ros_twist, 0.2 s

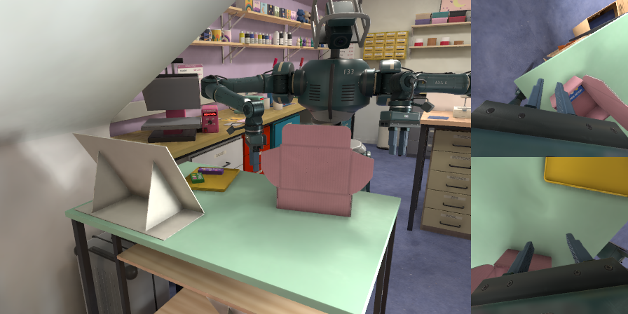R 405 -242 107, 1 0 -100, -89 -46 -1, 65. L 434 229 202, 20 1 -98, 58 -81 11, 24. Base. Camera 1531 104 484, -90 -34 -28, -34 94 -2

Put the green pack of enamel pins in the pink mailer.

right_twist: {linear: {x: -0.048, y: -0.223, z: -0.034}, angular: {x: 0.01, y: 0.00, z: -1.14}}
right_gripper: {position: 0.065}
left_twist: {linear: {x: 0.000, y: 0.000, z: 0.000}, angular: {x: 0.00, y: 0.00, z: 0.00}}
left_gripper: {position: 0.024}
cmd_vel: {linear: {x: 0.000, y: 0.000}, angular: {z: 0.00}}
